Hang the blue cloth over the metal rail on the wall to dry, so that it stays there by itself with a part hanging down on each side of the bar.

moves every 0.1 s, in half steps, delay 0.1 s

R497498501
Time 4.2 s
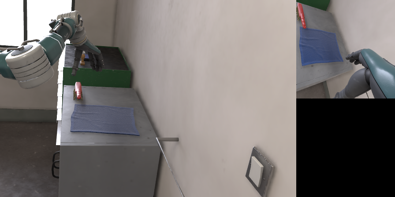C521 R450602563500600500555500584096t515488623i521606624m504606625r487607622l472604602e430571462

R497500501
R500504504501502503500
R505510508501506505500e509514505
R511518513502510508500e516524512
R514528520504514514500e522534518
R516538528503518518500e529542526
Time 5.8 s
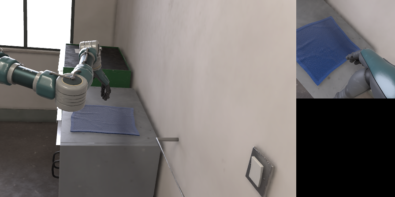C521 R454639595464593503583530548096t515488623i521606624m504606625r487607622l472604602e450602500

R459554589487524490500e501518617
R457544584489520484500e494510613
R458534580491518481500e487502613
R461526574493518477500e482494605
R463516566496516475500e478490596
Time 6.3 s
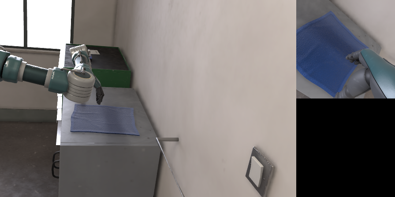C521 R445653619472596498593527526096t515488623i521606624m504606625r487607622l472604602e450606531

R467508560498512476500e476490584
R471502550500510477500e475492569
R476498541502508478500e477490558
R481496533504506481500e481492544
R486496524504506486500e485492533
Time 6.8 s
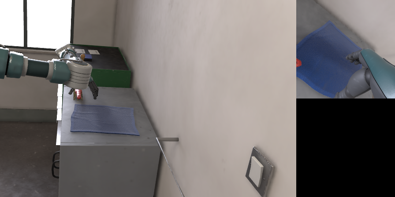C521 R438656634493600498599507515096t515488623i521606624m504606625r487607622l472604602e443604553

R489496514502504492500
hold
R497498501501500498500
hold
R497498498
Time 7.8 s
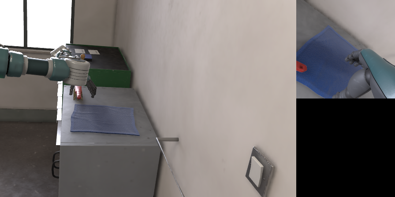C521 R437658638500600500599500512086t515496624i521597625m504597625r488597622l472598605e441603557

R497554501t500512500i500489500m500488500r500488500l501494503
R498556499t500506500i500490500m500488500r500489500l500490503
R500556500t500506500i500495500m500495500r500495500l500491502e492520505
R498556499t500501500i500500499m500500499r500496500l500495500
R497550501t500511499i500496499m500498499r500498500l500498499
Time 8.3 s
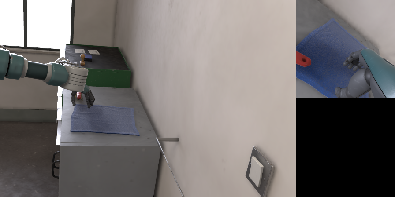C521 R437673638500600500599500512057t515511624i521582626m504582625r488583622l473583611e439610558

R498546499t500502500i500498500m500497500l499505498
R500536500t500507499i500495500l499501498
R498526499t500497501i500501501l499503498
R497520501t500498500l499500498
R496518500
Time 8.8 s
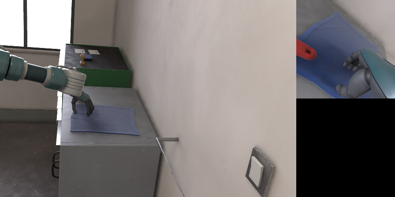C521 R438683638500600500599500512050t515515624i521579625m504580625r488581622l473583610e437615558

R497518498
R497516498
R498510499
Rm500501500
hold
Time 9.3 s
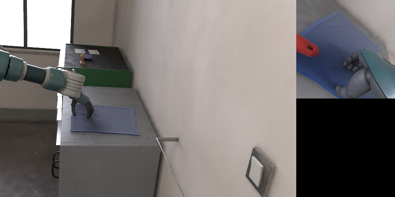C521 R438686638500600500599500512052t515514624i521580626m504580625r488581622l472583609e437617558

Rt500499501
Rt500501501i500498500m500500501r500499500l500498500
Rt500505501i500495500m500496501r500495500l500494500
R499506497t500505500i500495500l500494500
R499504497i500495500m500495500r500495500l500494500
R501506498t501505500i500494500m500495500r500495500l500494500
Rt501505500i500494500m500495500r500495500l500494500
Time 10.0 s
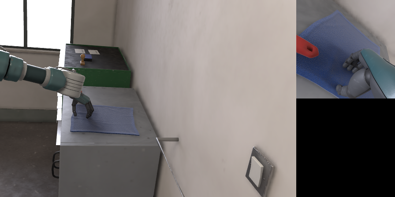C521 R438686638500600500599500512044t514516625i521575626m504575625r488575622l472575609e437617558

R499506497i500494500m500495500r500495500l501494500
R499506497t500506500i500493500m500495500r500495500l501495500
Ri500493500m500495500r500495500l500495500
R501506498t500506500i500493500m500495500r500495500l500495500
Rt500507499i500492499m500495500r500495500l500495500
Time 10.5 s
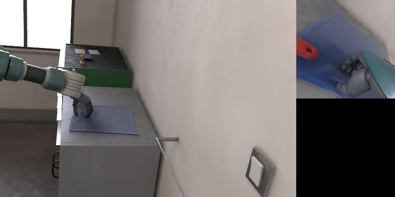C521 R439686638500600500599500512031t514521625i521566626m504567625r488567622l472566609e437617558

R501506498t501507499i500492499m500495500r500495500l500495500
R499506497t501507500i500493500m500495500r500495500l500495500
R499504497i500495500m500495500r500495500l500495500
R499504497t500505500i500494500m500495500r500495500l500495500
R499506497t500506500i500493499m500495500r500495500l500495500
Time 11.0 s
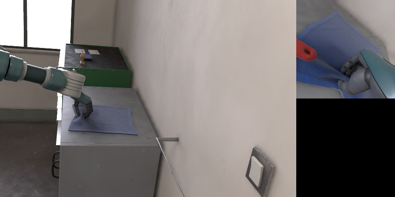C521 R440686638500600500599500512015t515528625i521558626m504559625r488559622l472558609e437617558

R499506497t500506499i500493499m500495500r500494500l500495500
R499506497t500506500i500494499m500495500r500494500l500495500
R502506497t500506500i500495499m500495500r500494500l500495500
Rt500506500i500495499m500495500r500494500l501495500
R499506497t500501499i500495499m500495500r500495500
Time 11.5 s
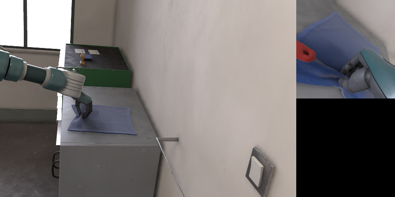C521 R440686638500600501599500512004t515533625i521551626m504552626r488550622l472551609e437617558

Rm500494500
Rt501516495i499494497m500497498
Rt503533488i498487494m501494496
Rt506546477i498480489m501491493
R498498492t507545476i499477488
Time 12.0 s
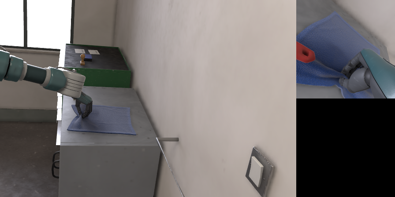C521 R440686639500600500599500512001t513535625i517551625m504551625r488547622l473549609e437617558

R503490488
R509470477500502496500i499475487e516478484
R516444465501502491500t506543475m501488493
R521426457501500491500i497475487
R525416450501500491500
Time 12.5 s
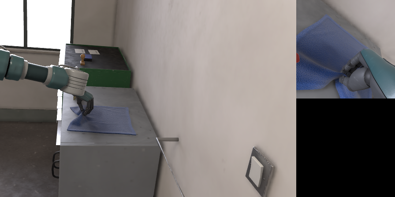C521 R443678633504600501599496511000t515537625i521552626m504551625r488547622l473549609e440613554

R527412446502500489500
R528414445500500488500e529454447
R530416446500500488500
R529416443501500491500
R531418439501500491500
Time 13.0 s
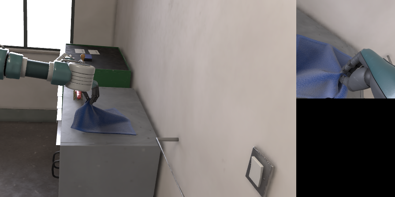C521 R452653617514599502598486511000t515537624i521552626m504551625r488547622l473549609e450600536

R534420439501500491500
R534422439500500488500
R535420437500502488500e508464431
R536422435501502487500e504466430
R538424432501502482500e502474422
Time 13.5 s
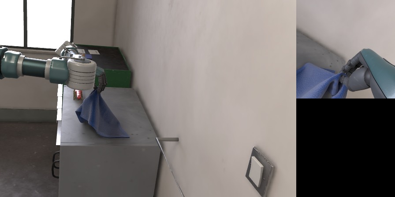C521 R462634602523597503597477511000t515537624i521552626m504551625r488547622l473549609e452593522

R542424429501502482500e496480421
R543424428501502482500e491482420
R543428428501502482500
R541430427500502484500
R544430426500500484500
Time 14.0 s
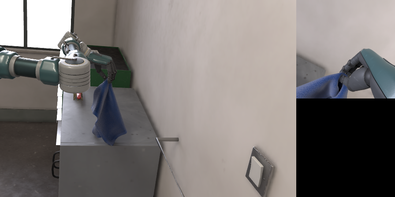C521 R474615583538592504592462509000t516538624i521553626m504551625r488547622l473549609e451587501

R544432426500500484500
R545430424502502485500
R544430426502502485500
R546432425502502485500
R549436425501502482500
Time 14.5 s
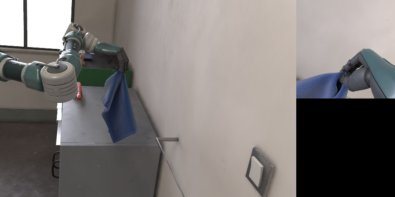C521 R488595561551586504585449508000t516538624i521553626m504551625r488547622l473549609e443588477

R554440425502502480500
R555446426502502480500
R558452430500502484500
R557460434500500488500e470514461
R560466438e475516471
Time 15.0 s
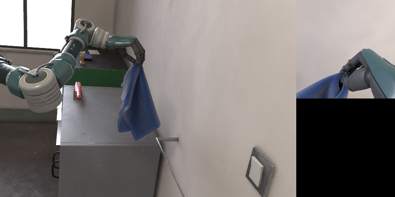C521 R503582544562578504578437506000t516538624i521553626m504551625r488547622l473549609e436589466

R562470439
R564474443
R566480444
R569484446
R569488446
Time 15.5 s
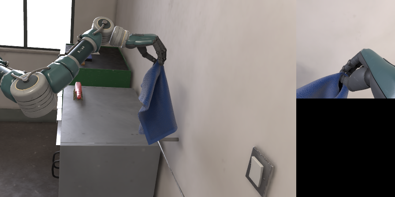C521 R521576528563577505577437506000t516538624i521553626m504551625r488547622l473549609e432591461

R570492448
R572494449
R570496453
R565498457
R550498467
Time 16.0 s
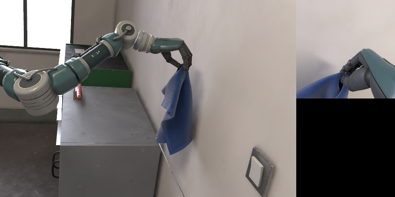C521 R541575514563577505577436506000t516538624i521553626m504551625r488547622l473549609e433590463

R529496478
R512496488
hold
hold
R496498500
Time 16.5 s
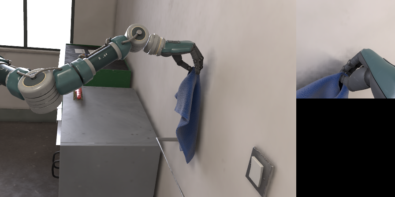C521 R547574510564577505577436506000t516538624i521553626m504551625r488547622l473549609e435590466

hold
hold
hold
R493498500
hold
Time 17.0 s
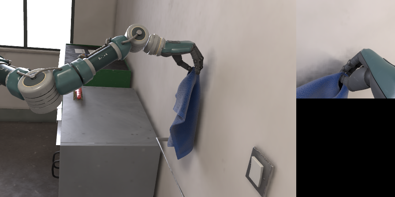C521 R547575510564577505577436506000t516538624i521553626m504551625r488547622l473549609e435590465

hold
hold
hold
hold
hold
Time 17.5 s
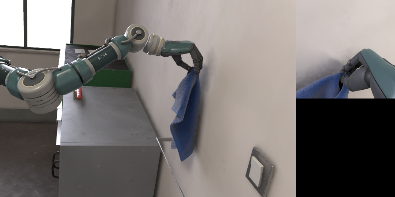C521 R547575510564577505577436506000t516538624i521553626m504551625r488547622l473549609e435590465

hold
hold
hold
hold
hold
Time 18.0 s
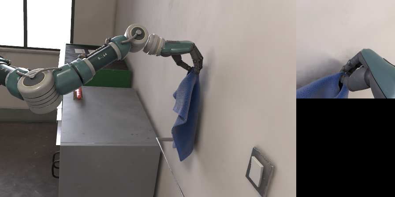C521 R547575510564577505577436506000t516538624i521553626m504551625r488547622l473549609e435590465

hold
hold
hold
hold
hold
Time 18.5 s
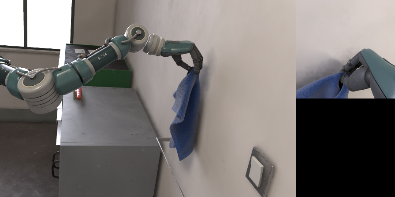C521 R547575510564577505577436506000t516538624i521553626m504551625r488547622l473549609e435590465

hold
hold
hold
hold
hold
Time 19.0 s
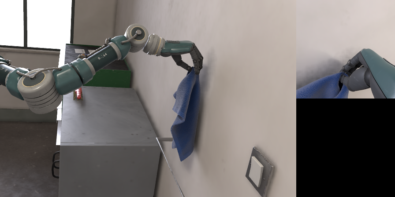C521 R547575510564577505577436506000t516538624i521553626m504551625r488547622l473549609e435590465

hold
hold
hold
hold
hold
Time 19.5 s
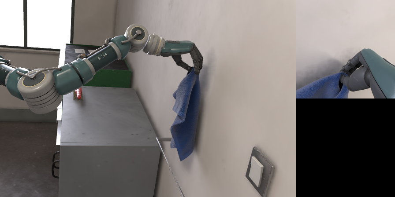C521 R547575510564577505577436506000t516538624i521553626m504551625r488547622l473549609e435590465

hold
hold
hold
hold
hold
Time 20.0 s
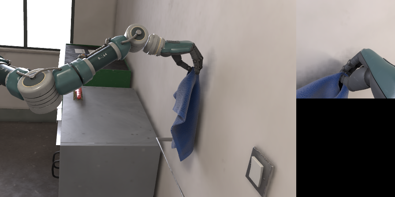C521 R547575510564577505577436506000t516538624i521553626m504551625r488547622l473549609e435590465

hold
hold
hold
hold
R496508500
R496524500
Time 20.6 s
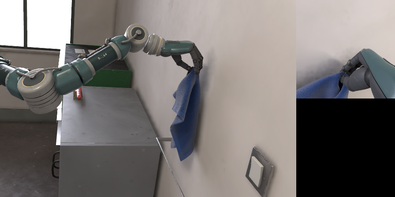C521 R547575510564577505577436506000t516538624i521553626m504551625r488547622l473549609e435590465

R497550498499500502500
R497572498499500506500
R496588500500500507500
R496598500500500507500
R497602501499500506500
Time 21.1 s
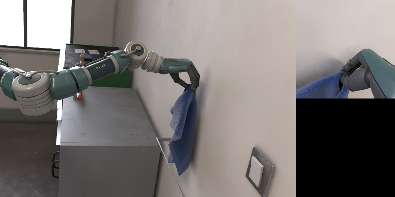C521 R547592510561579505579439506000t516538624i521553626m504551625r488547622l473549609e432590462

R497602501499500506500
R497602501500500507500
R496602500500500507500
R496600500499500509500
R493598500499500509500
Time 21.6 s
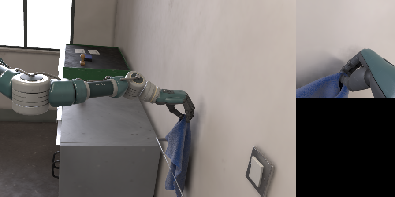C521 R547620510556583504583444506000t516538624i521553626m504551625r488547622l473549609e430590460

R480590498499500509500
R465576493499500509500
R442546484499500509500
R424520483499500509500
R416510481499500509500
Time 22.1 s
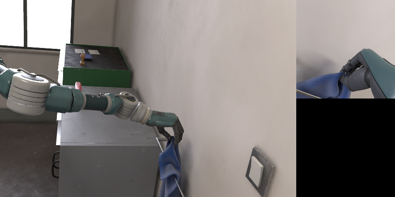C521 R536639508548587504587451506000t516538624i521553626m504551625r488547622l473549609e426589456

R418514482499500509500
R428528485498500511500
R438542487498500511500
R452554490500500512500
R465564493500500512500
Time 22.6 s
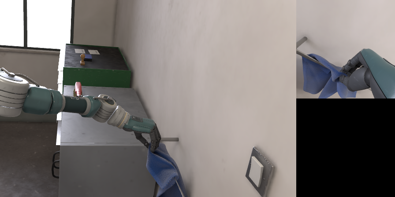C521 R519647504542591503591458507000t516538624i521553626m504551625r488547622l473549609e418588449

R480566498498498511500
R493566500498498511500
R503562502499500509500m501488494
R510554503499500506500
R511540504499500506500
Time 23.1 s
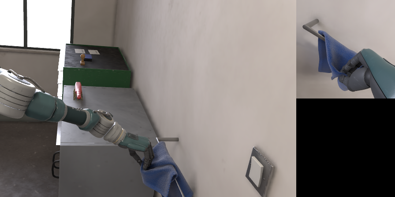C521 R517664503534594503594466507000t516538624i521553626m504551625r488547622l473549609e421589451

R510526503
R503512502
R499502502
hold
hold
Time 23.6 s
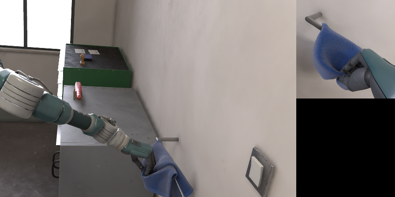C521 R519669504531595502595468507000t516538624i521553626m504551625r488547622l473549609e425590454

hold
hold
R497500501
R496502502
hold
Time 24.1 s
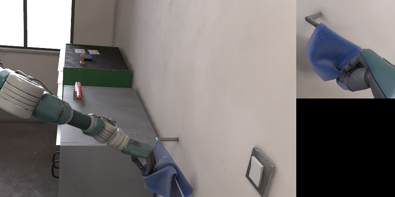C521 R519669504531595502595468507000t516538624i521553626m504551625r488547622l473549609e425590454

hold
hold
hold
hold
hold
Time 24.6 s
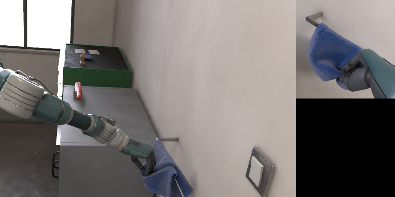C521 R519670504531595502595468507000t516538624i521553626m504551625r488547622l473549609e425590455

hold
hold
hold
hold
hold
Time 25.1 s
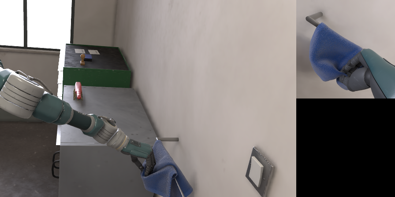C521 R519670504531595502595468507000t516538624i521553626m504551625r488547622l473549609e425590455

hold
hold
hold
Rt505539478i497476488m501490494r500502500l499502501
R496498500t502519491i499494496m500505499r499509501l495513503
Rt500488500i500522501m499523501r498526502l497528502
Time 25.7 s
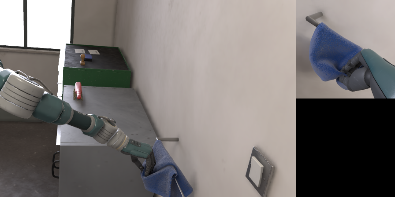C521 R518670504531595502595468507000t516538624i522553626m505552625r487550622l471552610e425590454

R494498499t499470501i499534500m499533501r499535500l501534499
R493498500t500464501i499530499m499529500r500527499l503526497
R491498499t499477500m500515499r502513498l502513498
R490498501t500493499i500504499r501506499l501505499
R487498499
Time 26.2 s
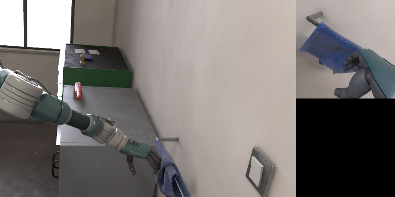C521 R517669504531595502595468507064t515507624i521586625m504586625r487584622l471587610e424590454

R480498498t500501500i500499500
R471496494i500499500
R454492491
R438490487
R426488484
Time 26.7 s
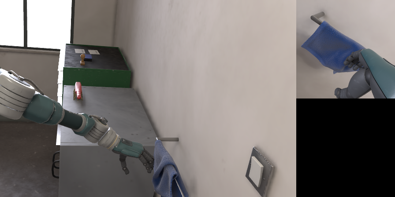C521 R510669502532595502595468507063t515508624i521585625m504586625r487586622l472588609e420589450

R424490483
R426490484
R432490485
R448492490
R465496496
